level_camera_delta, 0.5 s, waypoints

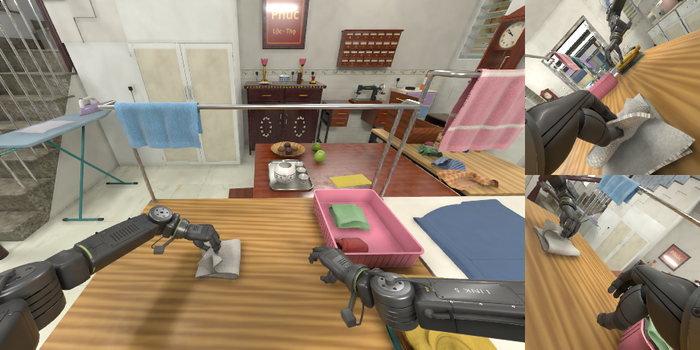R 154 500 310, -19 91 36, -43 -41 81, 36, tips 13 15 105, 18 63 105, 3 63 105, -11 64 102, -23 65 91. L -160 551 408, 39 92 -1, -92 39 0, 1, tips 14 -30 105, 17 -44 106, 7 -44 107, -11 -39 103, -23 -40 92. Base. Head 0 32. Camera 1380, 0 53 85, 100 0 0

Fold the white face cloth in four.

R500500500500500500499t500500500i500500500m500500500r500500500l500500500 L488508500501500494499t503467483i499520490m497512493r500501500 B500500500 E500500
